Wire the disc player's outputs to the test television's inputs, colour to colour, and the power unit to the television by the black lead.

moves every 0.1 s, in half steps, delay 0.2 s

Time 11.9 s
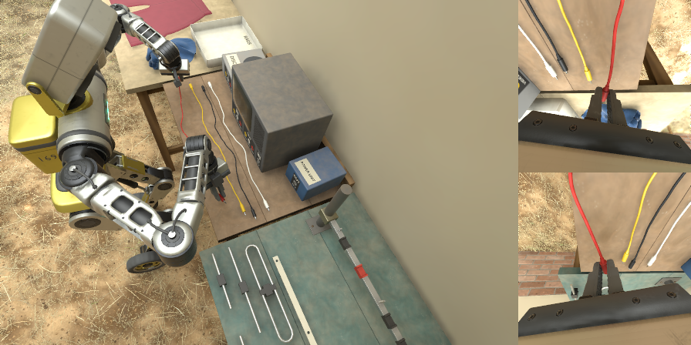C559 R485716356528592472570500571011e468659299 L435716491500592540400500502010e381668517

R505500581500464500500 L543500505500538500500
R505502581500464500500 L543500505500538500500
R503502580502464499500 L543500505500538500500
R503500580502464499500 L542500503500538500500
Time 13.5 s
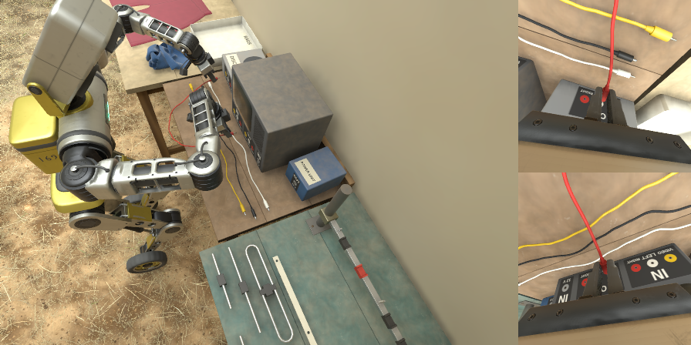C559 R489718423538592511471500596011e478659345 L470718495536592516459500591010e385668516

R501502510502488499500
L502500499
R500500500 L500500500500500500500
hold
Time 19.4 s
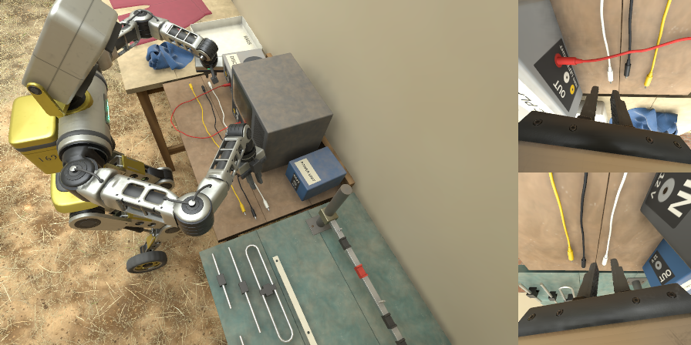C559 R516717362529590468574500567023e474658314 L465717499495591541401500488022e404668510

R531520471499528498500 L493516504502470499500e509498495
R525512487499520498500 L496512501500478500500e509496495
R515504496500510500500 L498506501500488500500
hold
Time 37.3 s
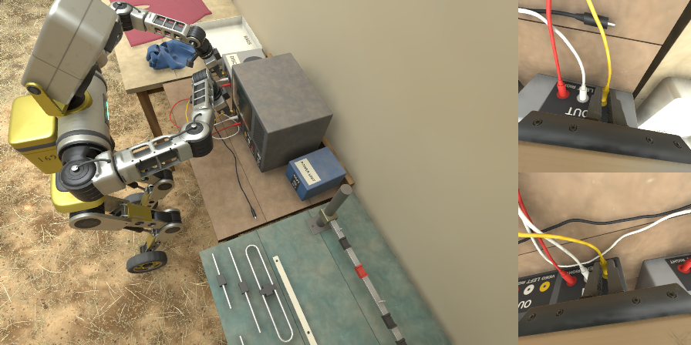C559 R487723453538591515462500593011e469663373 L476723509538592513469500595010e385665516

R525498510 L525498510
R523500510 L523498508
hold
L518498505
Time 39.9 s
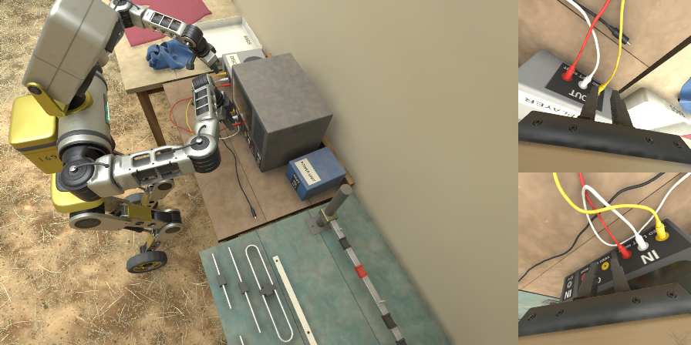C559 R493713422542591496510499599023e477657350 L469713504528591530427500568022e387662516

R526500404500538500500 L484502486501462502500
R526500404500536500500 L486500485501462502500
R526500404498536501500 L486500485500464500500
R524500404498538501500 L484500486500464500500e519494493
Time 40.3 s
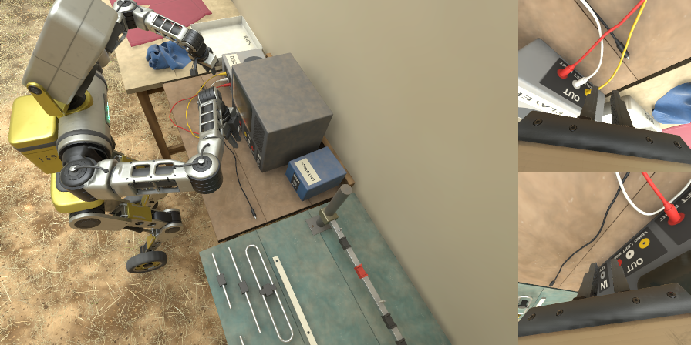C559 R498713403540591486534499594023e478657339 L466713501520591536412500548022e391662515

R523500403500538500500 L484500486500462500500e523492492
R525502402500536500500 L486500485500462500500
R528506403498536501500 L484502486500462500500
R526510404498536501500 L484502486500462500500
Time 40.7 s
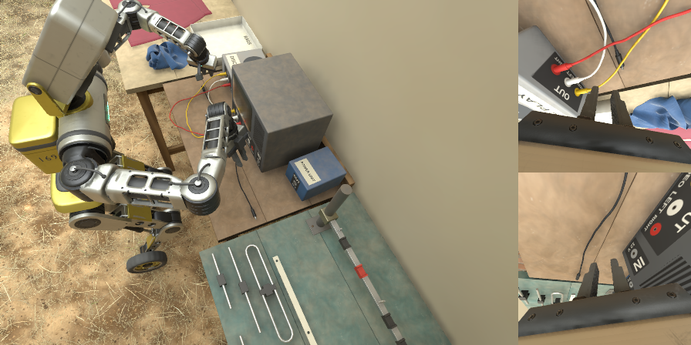C559 R504713380534591475561499579023e476657320 L462713498508591541402500519022e397661513

R526520404500538500500 L484502488500462500500
R524526406500538500500 L484504488500462500500
R521530418498536501500 L487506489500462500500e516490491
R517528433498534501500 L489504489501464502500e518476491
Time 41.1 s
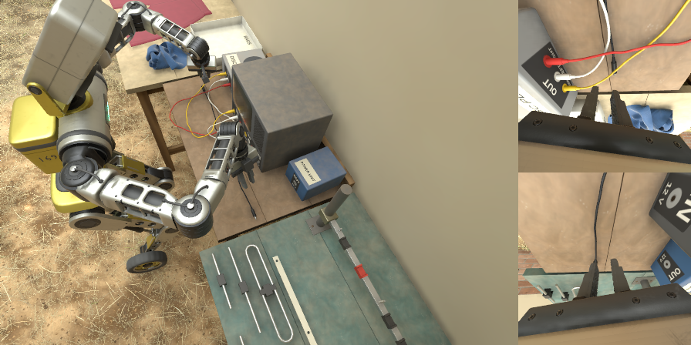C559 R509716359525591466580500559023e472660308 L459714495496591541400500490022e400662511

R512522453499528498500 L494502493500472500500e514474492
R507514471499522498500 L497502497500480500500e507488496
R503508487 L498502499500488500500
hold
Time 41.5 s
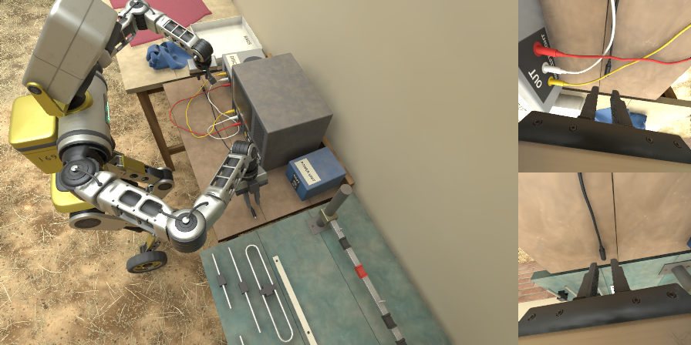C559 R513722346517591461592500540023e470662304 L457714493487591539405500467022e403658510

R500498500500500500500
hold
R501500502
R500510500
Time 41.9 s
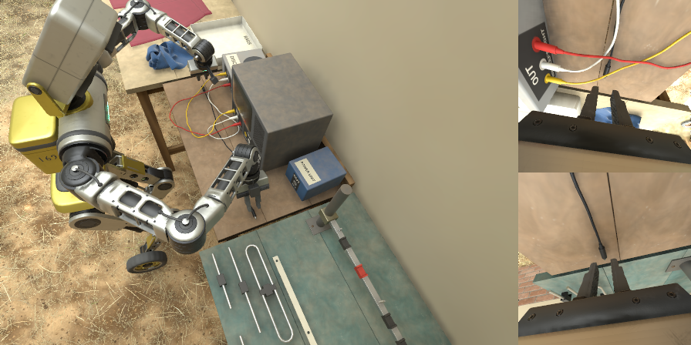C559 R513722345516590460593500536023e470662304 L456715493485591539407500464022e404658510

R500520500
R499528498500502500500
R501532498
R501530498
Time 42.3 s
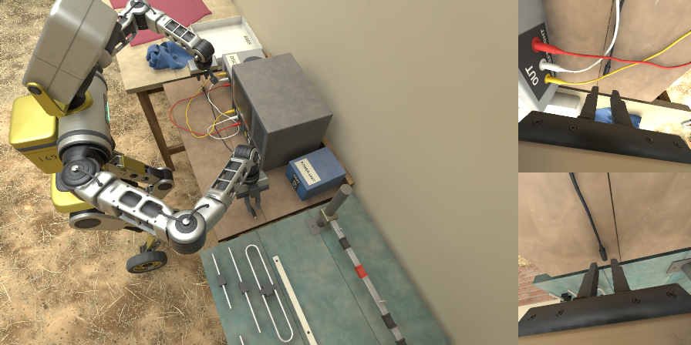C559 R513725345515590460593500536023e471664304 L456715493485591539407500464022e404658510

R500524500
R498516501
R500510500
R500506500
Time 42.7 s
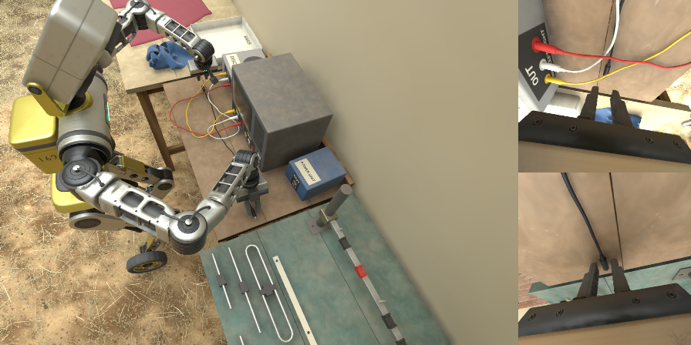C559 R513730345515590460593500536023e471665305 L456715493485591539407500464022e404658510

hold
R500502500500500500478
hold
hold
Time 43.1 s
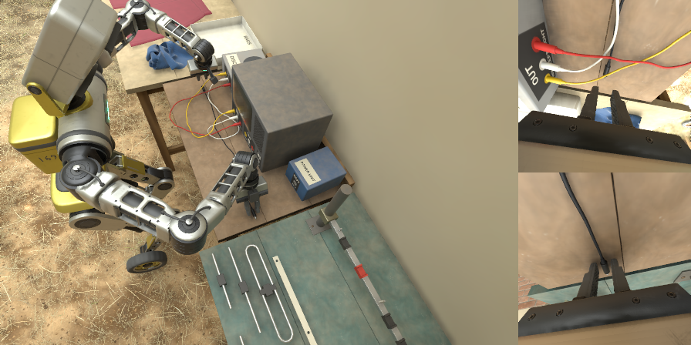C559 R513731345515590460593500536015e471666305 L456715493485591539407500464022e404658510

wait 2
R502492499 L500496500
R503478497 L501494496
R506456490 L505490486e511482493
R509442479 L511488472e521472486
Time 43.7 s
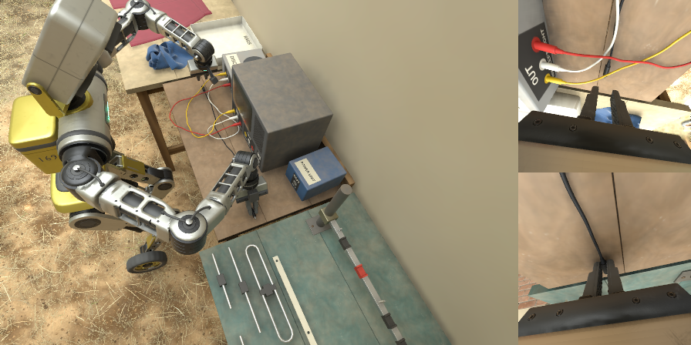C559 R513730345515590460593500536011e471665304 L456714493485591539407500464022e404658510

R515438463 L519486454e534474478
R519442449 L524488435e544470470
R524446435 L529494422498500501500e557476458
R527452424 L532498413e559478451
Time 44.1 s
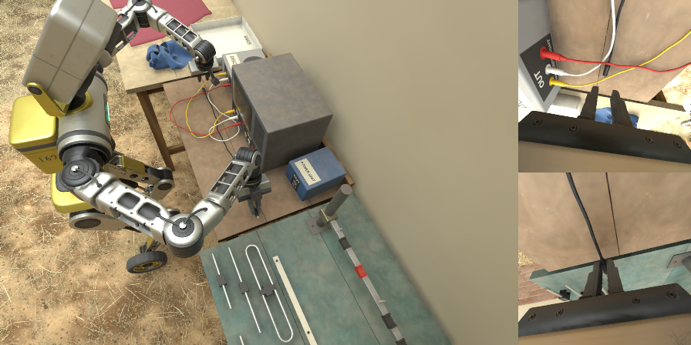C559 R515718339515590460593500536011e468660299 L459712485485591539407500464022e411652505

R530454419 L534500410498502499500e563480442
R530454419 L534498410e560484438
R530452421 L534500410
R530454421 L534500410
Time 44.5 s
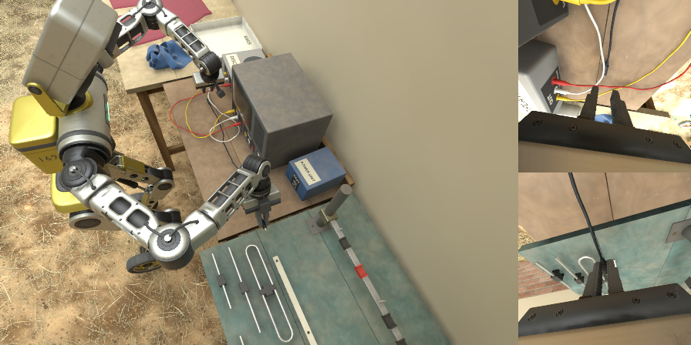C559 R521708323515591461593500536011e462657292 L466711467485591538406500465022e424648493

R530454421 L534500410
R530454421 L534502410498500499500
R530452421 L534504410
R530454421 L534506410
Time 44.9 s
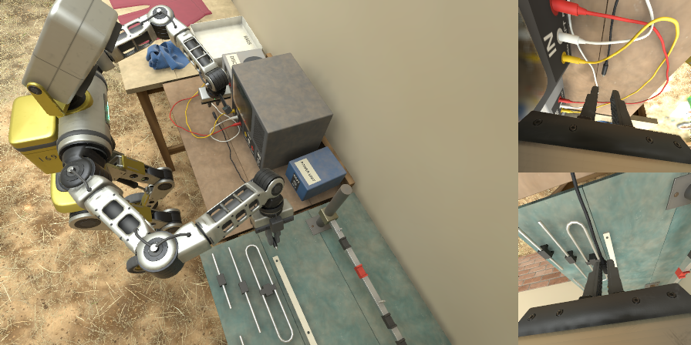C559 R528698306515591461593500536011e459655288 L473711447486592538406500465022e435649478

R530454421 L534508410
R530456426 L532512413498502499500
R524462437 L529516424
R517470450 L523516438
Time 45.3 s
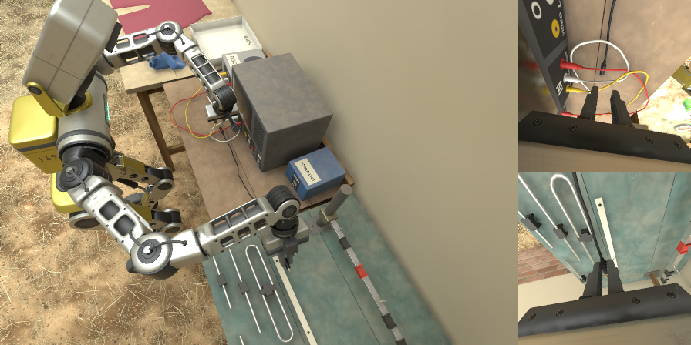C559 R534688289515591461593500536011e459652289 L480712428486592537406500465022e442652460

R513480465 L516512458
R509488479 L510508475
R504494493 L505504488
hold
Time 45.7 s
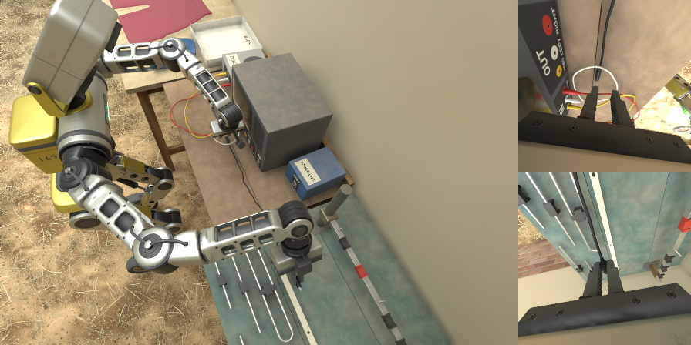C559 R538682279515591461593500536011e460650291 L485715416486592536406500465022e444655449

hold
R500500500
hold
L503502497496500499500
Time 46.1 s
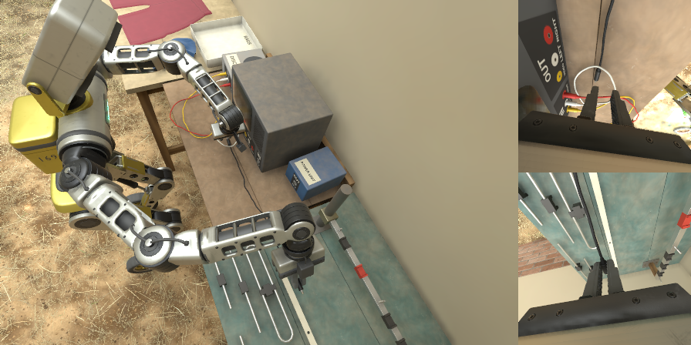C559 R538682279515591460593500536011e460650291 L485716415486592536406500465022e444655448

L510508491488502495500
L519518485481504493500
L525526479477504492500
L527534476475504492500
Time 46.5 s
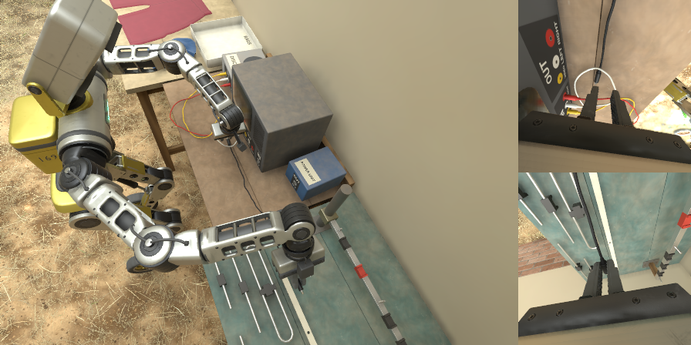C559 R538682279515591461593500536011e460650291 L487717414489594531406500466022e444656450

L522540482479504493500
L513542488484502494500
L507540494
L501534498
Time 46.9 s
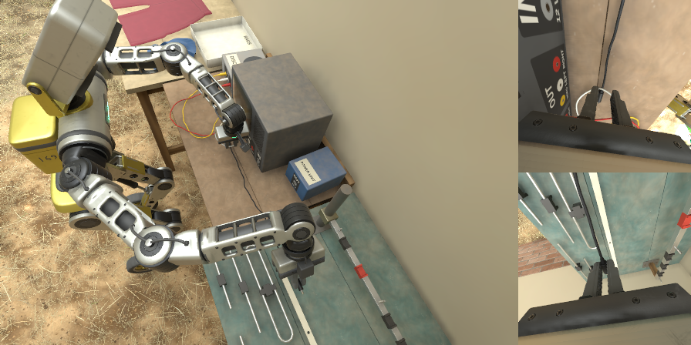C559 R538682279515591460593500536011e460650291 L492725410495599516405500469022e444662452

L498526501
L496518507
R501500498 L496508516504500501500
R502500493 L493500521509500504500
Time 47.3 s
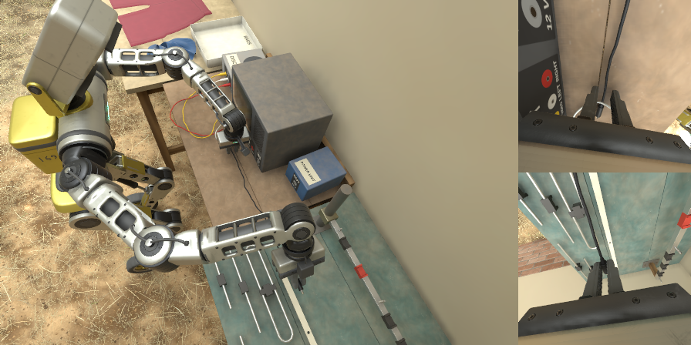C559 R538682279515591461593500536011e460650291 L492731409495599514405500469022e444665453

R504500491 L492494523516500506500
R503500489 L492494525521500507500
R504500491 L493496527522500506500
R502500493 L492500523522500506500
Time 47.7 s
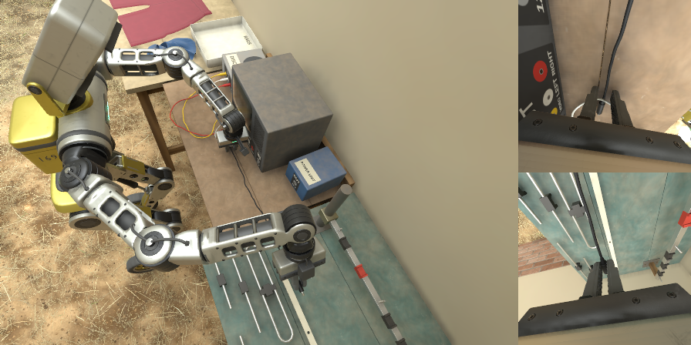C559 R539682278515591461593500536011e461650291 L490731413493598520405500469022e444664453

R503500495 L493502521521500507500
R501500496 L495502512514500505500
L498502507507500502500
hold
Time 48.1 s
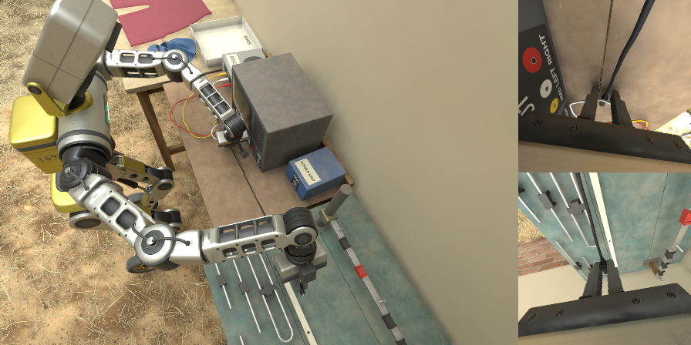C559 R539682276515591461593500536011e461650292 L489731418488593536405500469022e445664447

hold
hold
hold
hold
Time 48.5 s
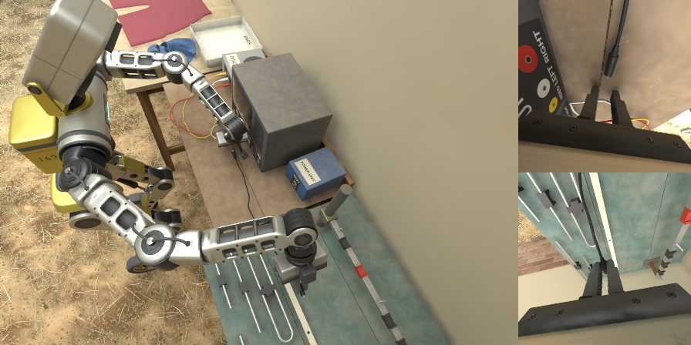C559 R539682276515591460593500536011e461650291 L489731419488592538405500469022e445664447

hold
L504496493500508500510
L509494481500518500500
L513494470500528500500
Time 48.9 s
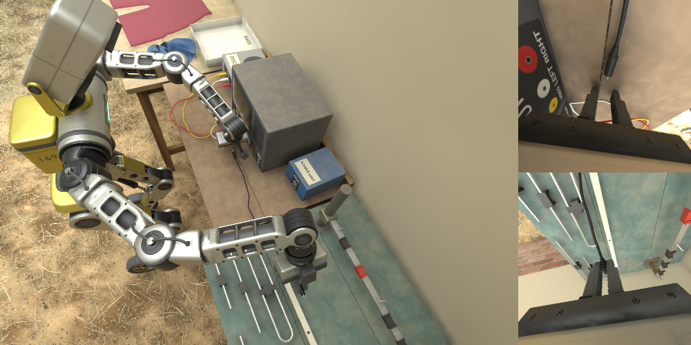C559 R539682276515591460593500536011e461650291 L489731419488592538405500469022e445664447

L515496465500534500500
L517498462500536500500
L517500462500536500500
L513504465500532500500
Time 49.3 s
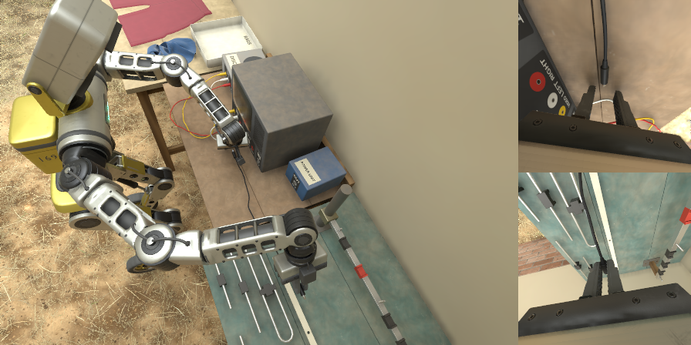C559 R539682276515591460593500536011e461650291 L492730412496592539400500491032e445663440

L513506472500528500500
L508508483500516500500
L502508493
hold
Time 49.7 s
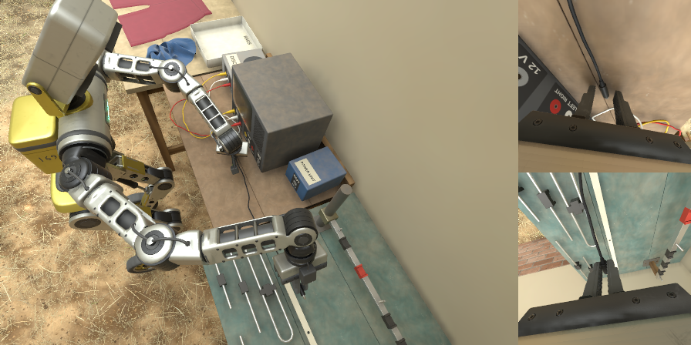C559 R539682276515591460593500536011e461650291 L495731405505592540401500513032e444664435

hold
L500502500500500500468
hold
hold
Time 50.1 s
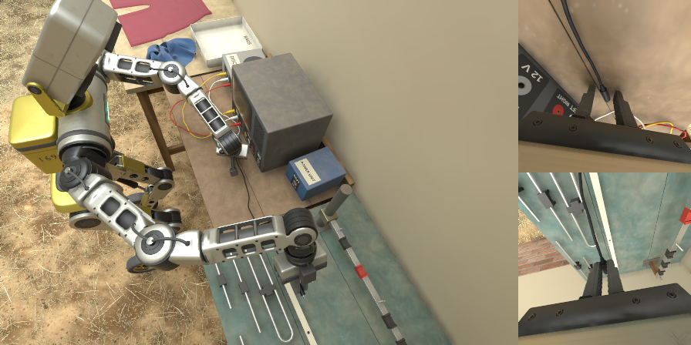C559 R539682276515591460593500536011e461650291 L495731405505592540401500513030e444664435

hold
L500500500
R501500502500498500500 L500488500
R502500506500494500500 L500470500
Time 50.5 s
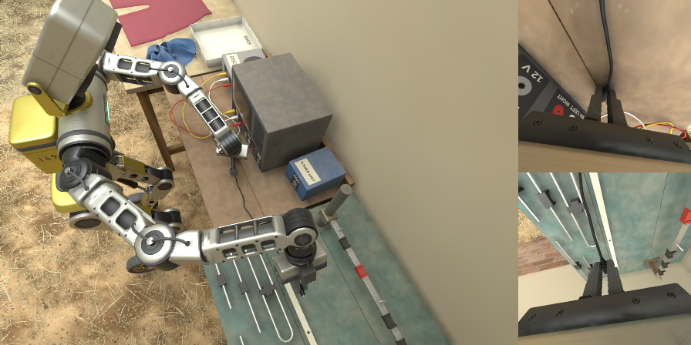C559 R539682276515591460593500536011e461650291 L495731405505592540401500514011e444664435

R500498516500484500500 L500452500499504498500
R501498527500474500500 L500442500499510498500
R501500541500468500500e485496483 L501444498499516496500
R502500553500466500500 L505452497499522496500
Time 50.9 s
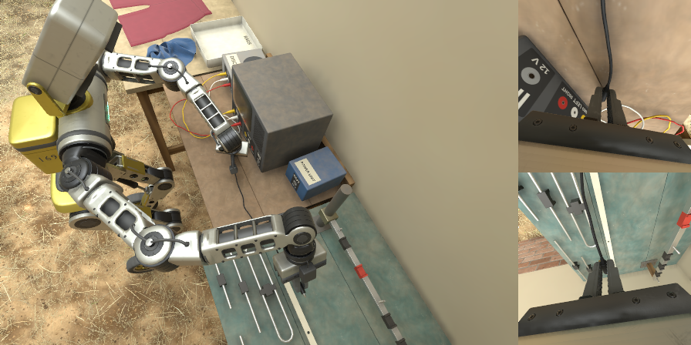C559 R539682278519590462590500543011e459650289 L495724405507592539401501516011e445658437

R503500564500466500500 L507472494498524494500
R504500567501464502500 L507490494498522494500
R504500569501464502500 L507498494499522496500
R502500570502464499500 L509500494497524497500
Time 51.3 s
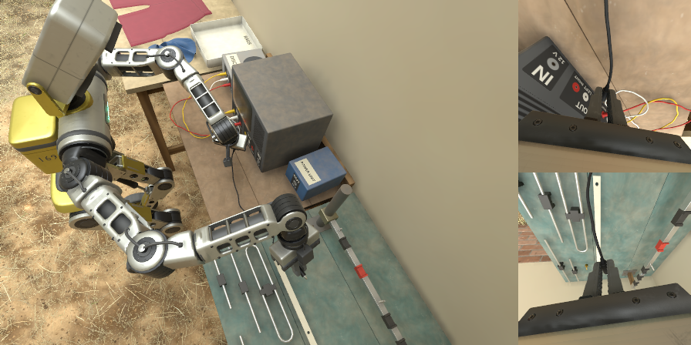C559 R540682290528590467576500564011e458650288 L496716404516592537405504531011e444653441

R502500568502466499500 L509500494497524495500
R502500568500466500500 L507500494497522495500
R504500569500464500500 L507500494497522495500
R504500569500464500500 L508500492497524495500
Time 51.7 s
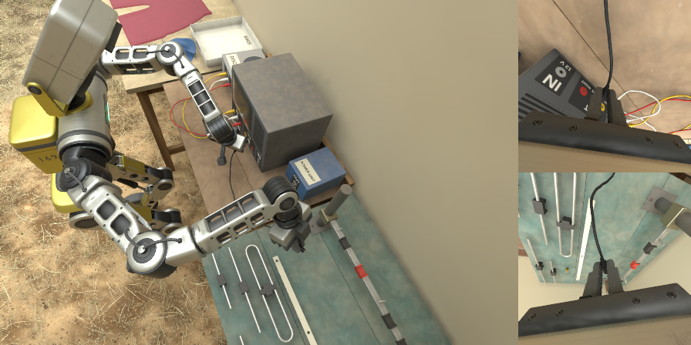C559 R540682305535591476557500582011e458650288 L497716402525592531412508547011e444652445

R502502568500464500500 L508500492497524495500
R502506568500464500500 L507500494497522497500
R502522568500464500500 L507500494497522497500
R504538567500464500500 L509500494497524495500
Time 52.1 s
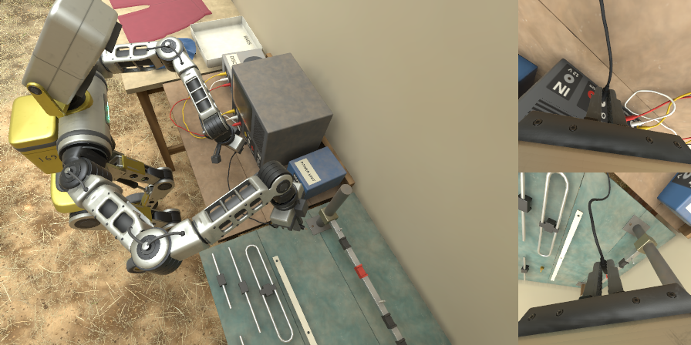C559 R541682320540590486533500594011e460650290 L499716401533591524422513561011e444651449

R504552569500464500500 L508500492497524495500
R504564569502466499500 L507500494495522497500
R502570568502466499500 L507502494495522497500
R502570568500464500500 L506504492495524497500
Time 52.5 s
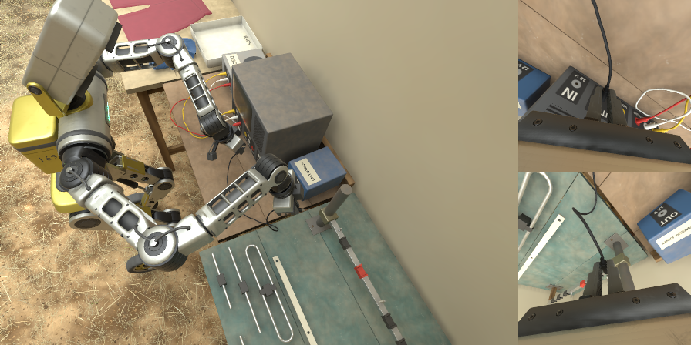C559 R542689332542590495510501600011e462652292 L500716399539590517433516572011e443651452

R502568568500464500500 L508506492495524497500
R503568565501464502500e517516524 L509508494495524497500
R503568557500464500500 L507508494495522497500
R502560547500466500500 L505508495495522497500
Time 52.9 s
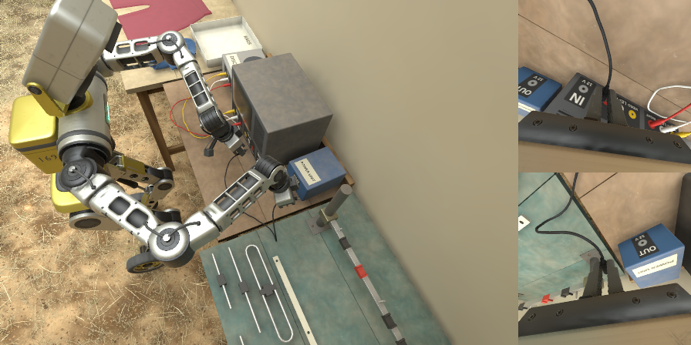C559 R542706349542591508481500598011e466658297 L502716398543590505448520583011e443653457

R500546531502472499500 L503506497497518497500
R499530521502480499500 L501504498498514499500
R500514508500490500500
hold
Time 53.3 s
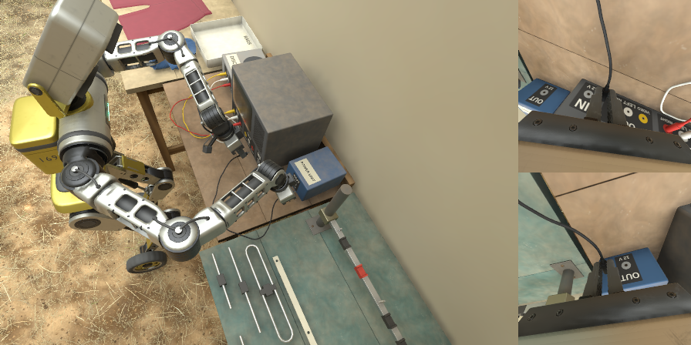C559 R543718358539590518458500591011e468662300 L503718397545589496461524589011e442655460

hold
hold
R500498506 L505500495
R498500515 L509502489
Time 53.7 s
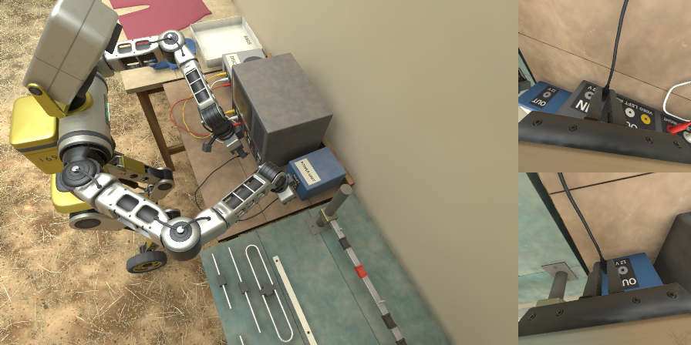C559 R543719359538591519456500590011e468663300 L503718397545589495463524590011e442655461

R497502526 L516504481
R496506532 L520506476
R498512532 L520512476
R500518525 L518518483
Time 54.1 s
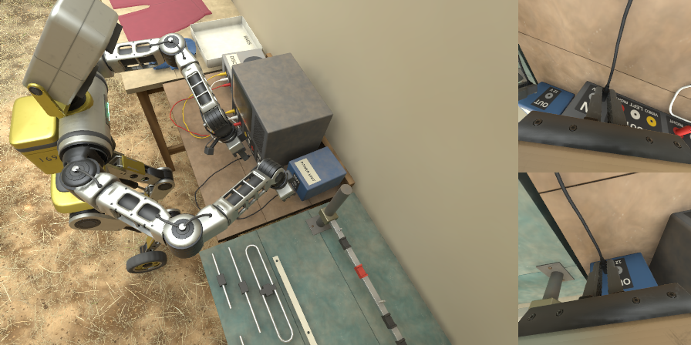C559 R542719364538591519456500590011e470663303 L506719393545589495463524590011e443656456

R505518517 L516520491
R507514511 L514514498
R508508506 L511506503
R509502504 L509502504
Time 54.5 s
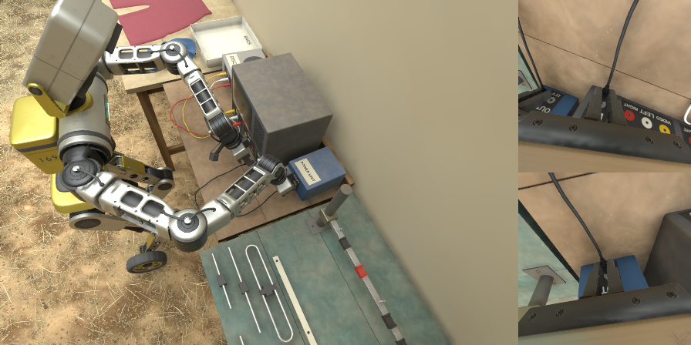C559 R543723368538591519456500590011e472664306 L510722391545589495463524590011e444659452

R510498506 L509500504
R510498506 L509500504
R510500506 L509500504
R512500505 L512500505
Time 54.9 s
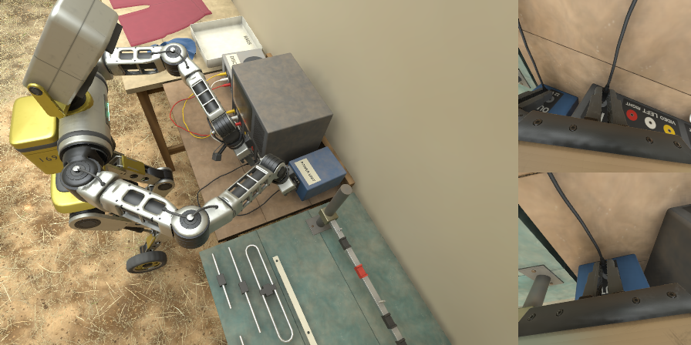C559 R545723369538591519456500590011e472665308 L512723392545589495463524590011e444660451

R514500507 L516500506
R517498508 L519500507
R519498507 L521500509
R521498509 L525498510
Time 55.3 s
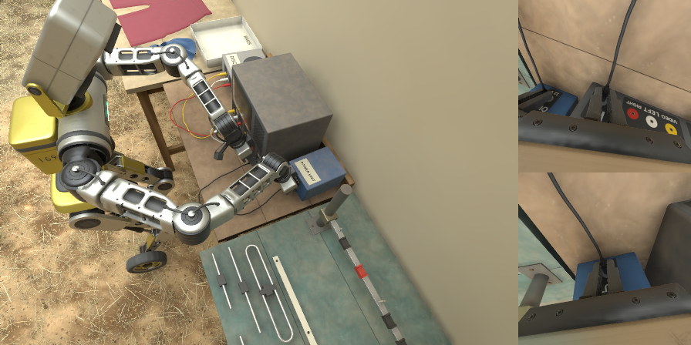C559 R546723369537591518456500590011e473665311 L513723392544590495463524590011e444660450

hold
R514498507
hold
hold
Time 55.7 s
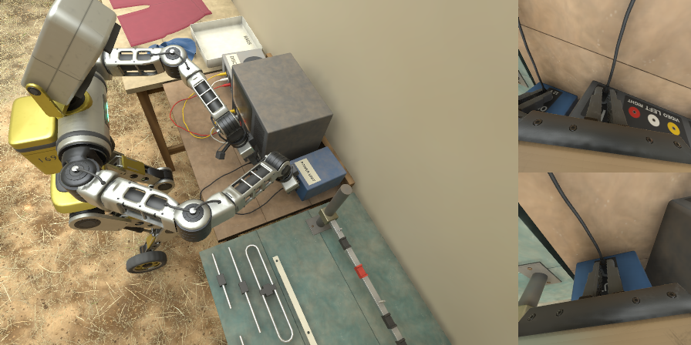C559 R547723370536592518456500590011e474665312 L514723392543590494463524590011e444661450

R507498502 L509500504
R500498500503500495512 L502500501500500494511
L500500500
hold
R499500498 L498500501500500500500
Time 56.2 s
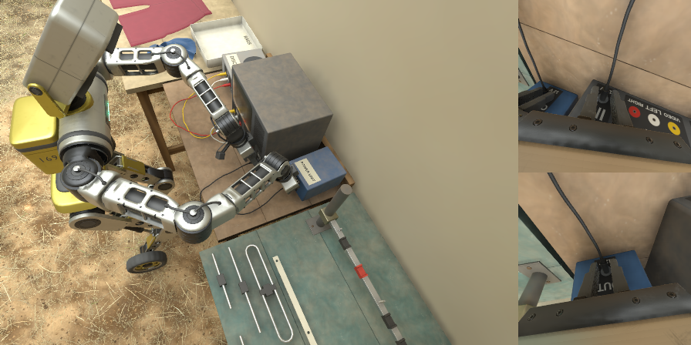C559 R547723370537591519456500590023e473665311 L514723393545589495463524590022e444660451

R499498498 L500498500
R497484497 L498484499
R495466495 L495464497
R488444493 L488444495
